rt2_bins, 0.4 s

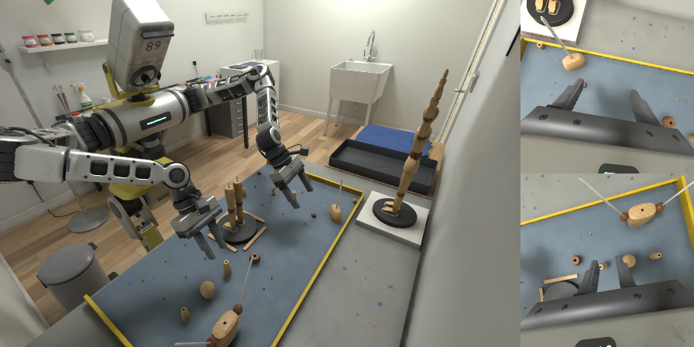R 529 -180 143, 50 0 -87, 0 -100 0, 30. L 607 131 140, 59 6 -81, 0 -100 -7, 82. Base. Camera 867 -454 643, -49 68 -55, 82 58 -2

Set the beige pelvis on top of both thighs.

0 128 128 128 128 128 128 186 157 179 88 117 111 225 66 128 128 128
